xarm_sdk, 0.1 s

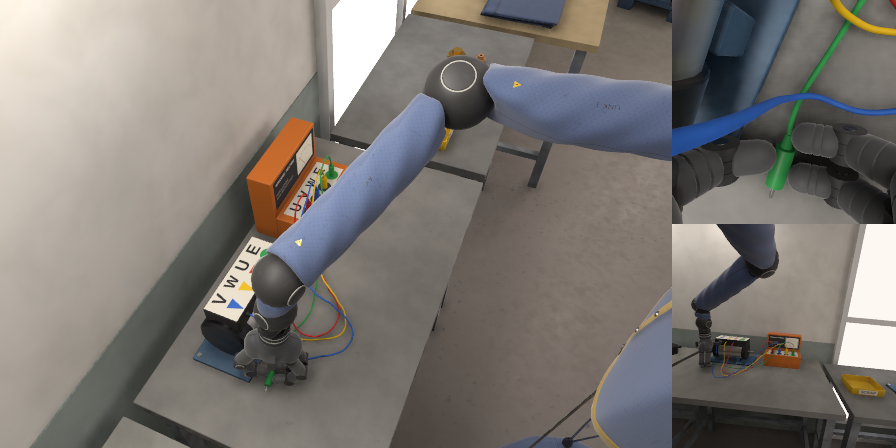R 667 407 6, 10 9 -99, -71 -69 -14, 9, tips 0 -17 159, 15 14 160, -15 14 160. Camera 196 654 1099, 47 -44 -76, -70 -71 -2
arm.set_servo_cartesian([666.9, 407.2, 6.3, -172.2, 0.0, -45.9])
arm.set_gripper_position(48)
arm.move_thumb(0.0, -17.0, 159.2)
arm.move_index(15.2, 14.3, 160.4)
arm.move_middle(-15.2, 13.8, 160.0)

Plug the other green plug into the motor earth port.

arm.set_servo_cartesian([667.0, 407.1, 6.3, -172.2, 0.0, -45.9])
arm.set_gripper_position(51)
arm.move_thumb(0.0, -19.4, 158.1)
arm.move_index(15.2, 15.0, 159.4)
arm.move_middle(-15.2, 10.4, 160.0)
